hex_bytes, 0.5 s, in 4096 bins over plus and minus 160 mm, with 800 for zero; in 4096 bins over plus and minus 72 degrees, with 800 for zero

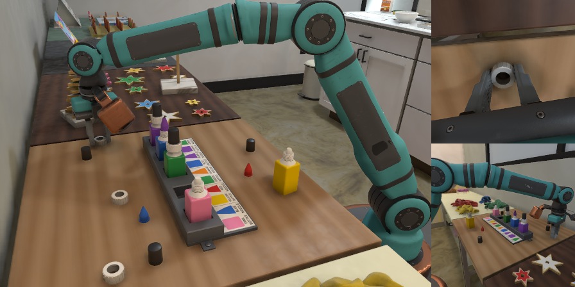R -309 438 905, 0 100 0, 87 0 49, 32. Base. Camera 454, 1 44 90, 100 -2 0

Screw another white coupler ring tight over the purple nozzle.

7F38046C67FC7FD777CBD800800800
